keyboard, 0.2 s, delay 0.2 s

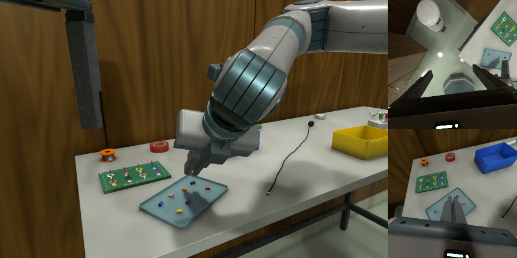R -8 221 469, -29 72 63, 96 22 19, 6. L -147 68 222, 0 100 0, 31 0 95, 128. Camera 287, -1 28 96, 100 2 0

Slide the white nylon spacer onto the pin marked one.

R> a14 r6 w9 k6 e5 j3 x2
